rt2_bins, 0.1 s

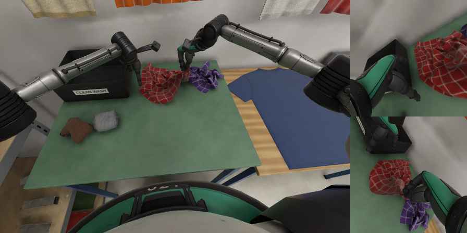R 598 -135 1034, 0 0 -100, 85 53 0, 0, tips 15 41 125, 25 50 125, 7 51 126, -10 42 57, -22 41 52. L 629 81 994, 0 0 -100, -99 -16 0, 96, tips 15 12 123, 24 -106 124, 6 -106 125, -10 -40 66, -22 -39 60. Base. Head -9 54. Camera 81 -11 1424, 56 -9 -83, -15 -99 0

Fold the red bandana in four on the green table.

0 127 127 132 128 128 128 254 128 128 128 128 128 128 128 128 128 128 128 128 128 128 128 128 128 128 128 128 128 0 128 128 128 128 128 128 128 128 128 128 128 128 128 128 128 128 128 128 128 128
